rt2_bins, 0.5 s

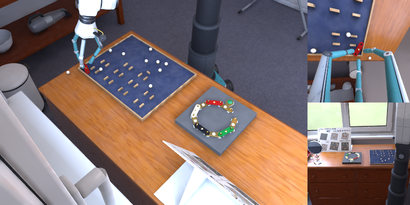R 80 -657 45, -5 -25 -97, 0 -97 25, 34, tips 0 -23 199, 21 12 199, -21 12 199. Base. Camera 998 -736 837, -58 24 -78, 42 91 -3

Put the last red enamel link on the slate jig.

0 130 128 127 128 128 128 205 128 128 128 128 128 128 128 128 128 128 128 128
